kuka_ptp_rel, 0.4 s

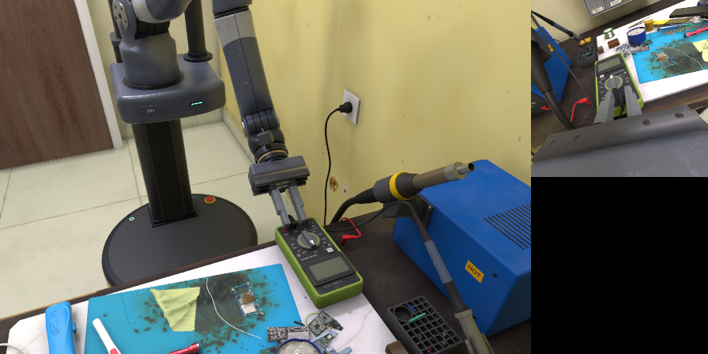R joints -24 69 93 -145 48 -11, 633 156 51, 90 -6 -43, -7 -100 -1, 21. Torso joints 527. Camera 1131 -94 541, -76 30 -58, 37 93 -1

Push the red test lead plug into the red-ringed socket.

PTP_REL {A1 0.39, A2 -3.57, A3 1.38, A4 0.87, A5 -4.93, A6 -3.81}
